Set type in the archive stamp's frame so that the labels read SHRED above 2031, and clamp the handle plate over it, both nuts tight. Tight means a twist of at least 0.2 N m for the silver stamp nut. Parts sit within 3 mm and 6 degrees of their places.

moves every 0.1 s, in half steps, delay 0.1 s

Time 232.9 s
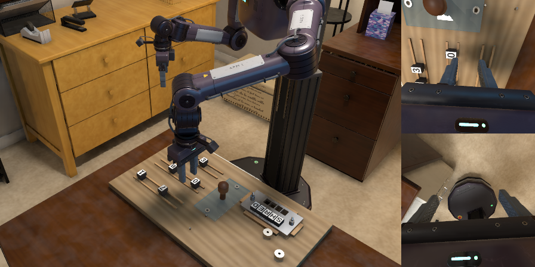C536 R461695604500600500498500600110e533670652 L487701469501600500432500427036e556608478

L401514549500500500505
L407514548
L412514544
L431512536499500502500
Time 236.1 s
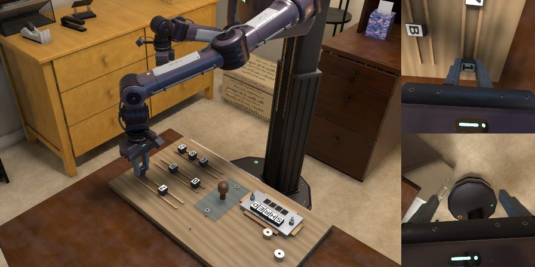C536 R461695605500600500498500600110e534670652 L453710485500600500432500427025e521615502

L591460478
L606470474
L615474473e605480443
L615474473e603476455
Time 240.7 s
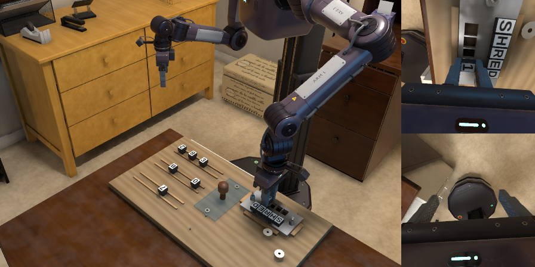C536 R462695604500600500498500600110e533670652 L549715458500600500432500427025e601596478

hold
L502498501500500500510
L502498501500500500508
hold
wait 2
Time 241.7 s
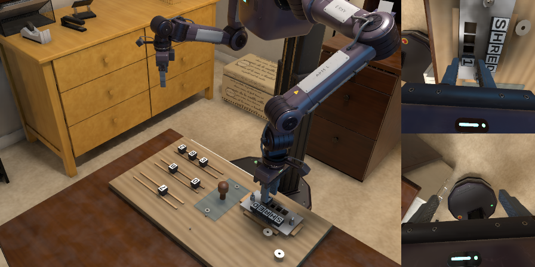C536 R462695604500600500498500600110e533670652 L549709458500600500429500430033e604594479

L455458544500586500500
L450474547500594500503
L447482548500598500500
L447486551500600500504
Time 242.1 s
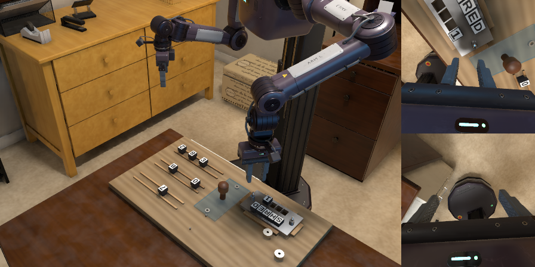C536 R461695605500600500498500600110e533670652 L538701468500600500401500489033e602595479

L449488552500598500500
L450492550500598500500
L449500549500598500500
L447508551500598500500e446522489
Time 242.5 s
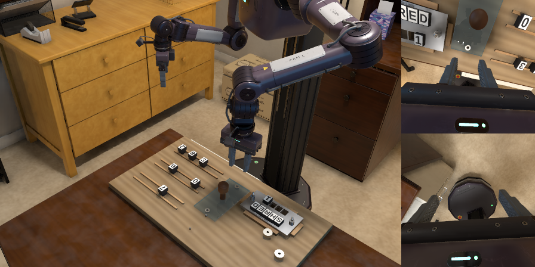C536 R462695604500600500498500600110e533670652 L526700479500600500421500562037e595599476

L449512549499598502500e443520493
L447514548499598502503e441524496
L450516550500600500500e437522498
L450514550500598500500
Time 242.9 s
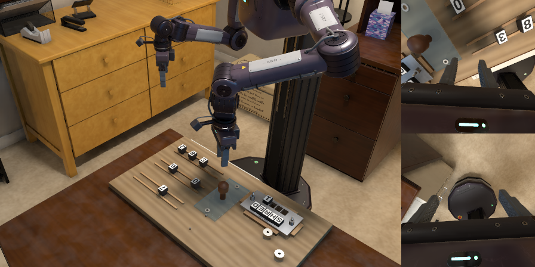C536 R462695604500600500498500600110e533670652 L514703489500600500486500599037e582604475

L451514546500594500500
L455516544500588500500
L465514537500570500500
L475512527500550500500
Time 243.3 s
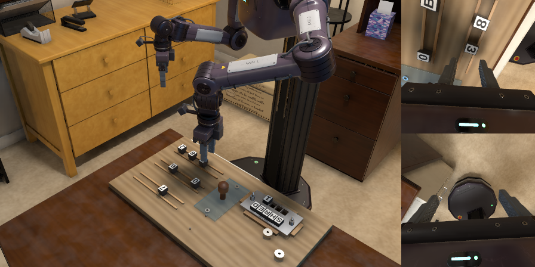C536 R461695604500600500498500600110e533670652 L504707499500600500553500585040e569609476

L486508515500530500500
hold
L500498503
hold
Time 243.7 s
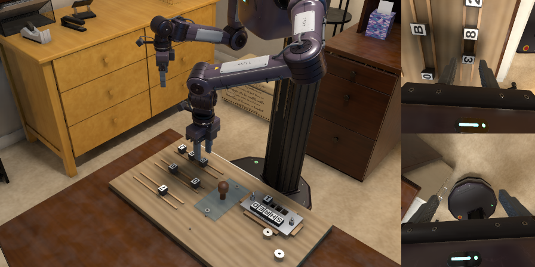C536 R462695604500600500498500600110e533670652 L501708501500600500568500573040e564610477

hold
L502512504
L502528504
L500532503
L502528501500500500480
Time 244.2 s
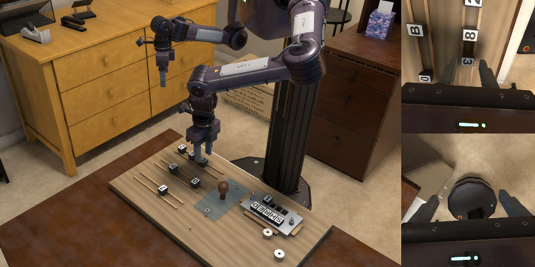C536 R462695604500600500498500600110e533670652 L501711502500600500568500574040e563612477

L502516501
L502504501
hold
hold
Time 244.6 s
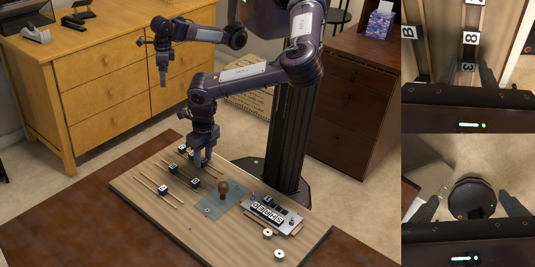C536 R462695604500600500498500600110e533670652 L501716502500600500568500574033e562613478

L500498503
L500496503
L500478503499500502494
L502454501499498502500
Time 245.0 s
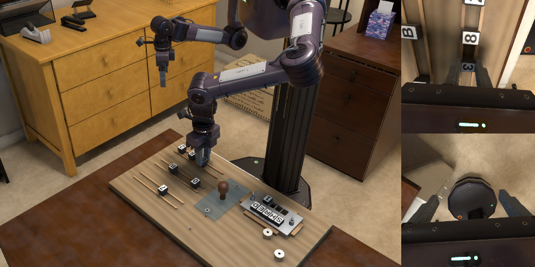C536 R462695604500600500498500600110e533670652 L501715502500600500568500573025e562613478

L520442487500470500500
L538442469501436498500
L551454455500414500500
L559466451500404500500
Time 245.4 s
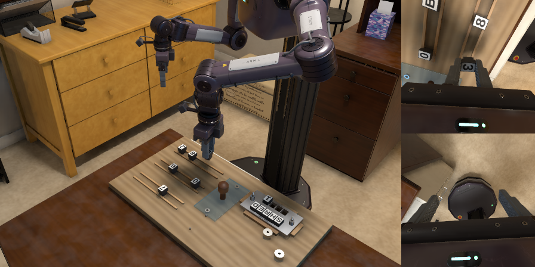C536 R462695605500600500498500600110e533670652 L506703497500600500540500592025e570608475

L559472451500402500500
L557474450500400500500
L559476451500398500500
L559478451500400500500
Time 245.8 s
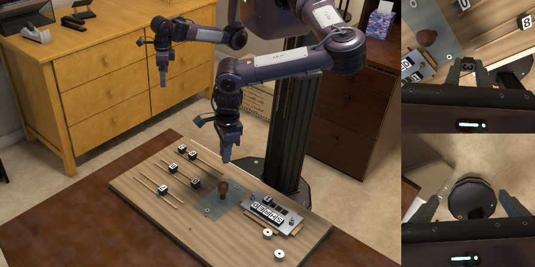C536 R462695604500600500498500600110e533670652 L519697485500600500464500593025e586602475

L559488451500400500500
L558496449500400500500
L558504449500400500500
L557510450500400500500
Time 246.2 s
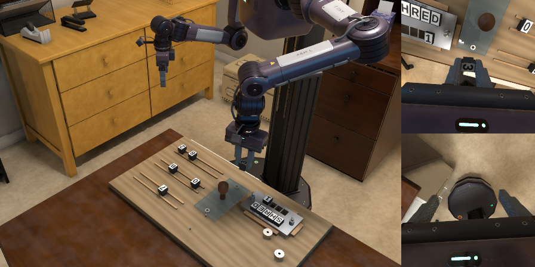C536 R462695604500600500498500600110e533670652 L532695473499600500409499541025e598596477

L559514451500400500500
L559516451500400500500e527492510
L557520453498404499500e522498507
L552524457500412500500
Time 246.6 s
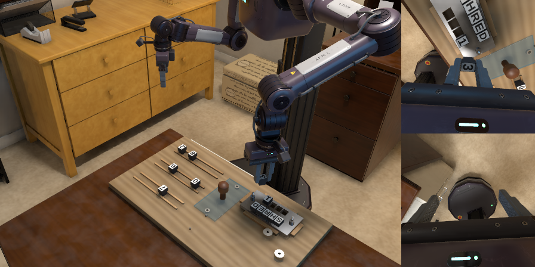C536 R462695604500600500498500600110e533670652 L545699462500600500406500465025e606592480

L539530467500432500500
L527536480498454499500
L513524490498476499500
hold
